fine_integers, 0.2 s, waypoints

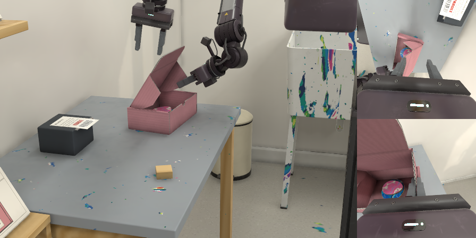R 486 -107 100, 87 -7 -49, -8 -100 -1, 2. L 518 85 257, 20 -9 -98, 97 16 18, 55. Base. Camera -66 1453 576, 32 -88 -34, -94 -34 -2
48586,-10653,9976,26821,-1168,15608,204,51754,8496,25744,19115,22186,865,5507,0,0,0

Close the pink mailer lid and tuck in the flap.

48621,-10673,9971,26872,-1193,15604,24,53140,3791,25782,22087,21007,1110,5508,19,11,-1
